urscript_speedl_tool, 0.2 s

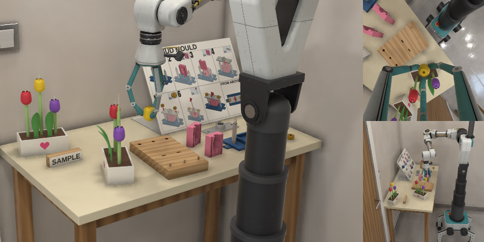R -70 591 1614, 0 100 0, -55 0 -84, 25, tips 0 -18 198, 18 10 198, -17 9 198. Camera 785, 1 36 93, 100 -4 0

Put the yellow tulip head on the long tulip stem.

speedl(in_tool([-0.127, 0.076, -0.191, 0.03, 0.01, -0.21]), a=5)
rq_move(240)
set_thumb([0.000, 0.000, 0.000])
set_index([-0.002, 0.007, 0.000])
set_middle([0.000, 0.000, 0.000])
